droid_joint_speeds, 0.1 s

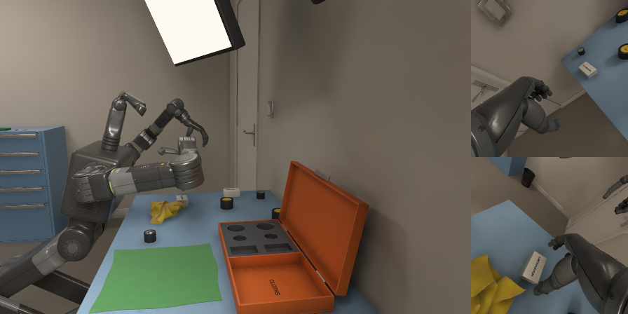R joints 116 15 -82 110 103 -59 -1, 366 114 873, 0 0 -100, -13 99 0, 94, tips 15 -8 124, 24 101 125, 6 101 125, -10 40 66, -21 39 59. L joints 145 81 -83 115 94 -98 35, 430 376 1013, 0 0 -100, -100 0 0, 57, tips 15 -11 124, 21 -82 126, 4 -83 125, -12 -84 122, -27 -85 109. Torso joints 116. Base. Camera 448 -1267 1267, 11 98 -19, 99 -11 0

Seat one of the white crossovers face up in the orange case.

[0.00, -0.02, -0.01, 0.00, -0.02, 0.01, 0.02, 0.02, 0.000, 0.000, 0.000, 0.000, 0.000, 0.000, 0.000, 0.000, 0.000, 0.000, 0.000, 0.000, 0.000, 0.000, 0.000, 0.00, 0.00, 0.00, 0.00, 0.00, 0.00, 0.00, 0.40, 0.000, 0.000, 0.000, 0.000, 0.000, 0.000, 0.000, 0.000, 0.000, 0.000, 0.000, 0.000, 0.000, 0.000, 0.000, 0.000, 0.000, 0.000, 0.00]
